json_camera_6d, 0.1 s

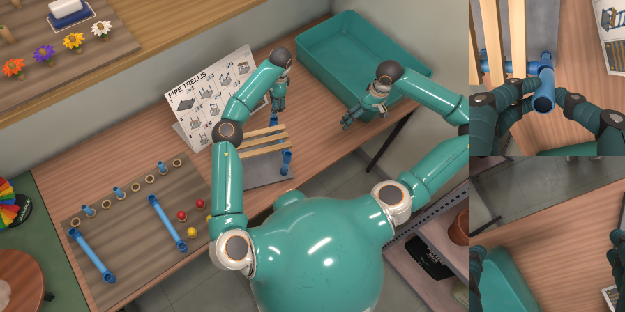R 458 -133 1194, 2 48 88, -96 25 -11, 126, tips 0 -75 146, 12 74 147, -12 74 147. L 151 -189 1258, 3 49 87, -25 -84 48, 11, tips 0 14 144, 12 -14 146, -12 -15 146. Base. Camera 2093, -3 -48 -88
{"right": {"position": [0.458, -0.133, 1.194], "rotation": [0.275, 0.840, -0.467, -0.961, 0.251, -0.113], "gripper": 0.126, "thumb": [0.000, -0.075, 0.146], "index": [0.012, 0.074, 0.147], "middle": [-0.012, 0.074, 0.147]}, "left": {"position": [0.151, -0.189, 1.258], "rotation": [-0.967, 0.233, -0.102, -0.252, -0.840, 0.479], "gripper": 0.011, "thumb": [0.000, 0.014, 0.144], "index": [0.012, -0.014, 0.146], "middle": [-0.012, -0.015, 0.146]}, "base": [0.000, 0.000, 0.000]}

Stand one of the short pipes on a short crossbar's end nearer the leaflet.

{"right": {"position": [0.458, -0.133, 1.194], "rotation": [0.275, 0.840, -0.467, -0.961, 0.251, -0.113], "gripper": 0.126, "thumb": [0.000, -0.075, 0.146], "index": [0.012, 0.074, 0.147], "middle": [-0.012, 0.074, 0.147]}, "left": {"position": [0.153, -0.186, 1.266], "rotation": [-0.967, 0.242, -0.084, -0.251, -0.820, 0.514], "gripper": 0.000, "thumb": [0.000, -0.011, 0.130], "index": [0.012, 0.007, 0.136], "middle": [-0.012, 0.008, 0.136]}, "base": [0.000, 0.000, 0.000]}
